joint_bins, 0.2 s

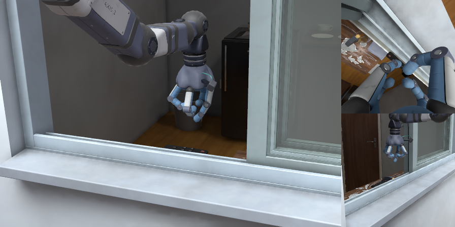R joints 8 45 51 0 -95 -98, 534 -78 139, 3 -1 -100, 0 100 -1, 7, tips 0 0 146, 23 0 108, 0 23 109, -23 0 109. Torso joints 655. Base. Camera -720 -508 639, 87 35 -35, 36 -93 -3

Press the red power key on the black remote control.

128 127 130 128 127 128 12 128 128 128 128 128 128 128 128 128 128 128 128 128 153 128 128
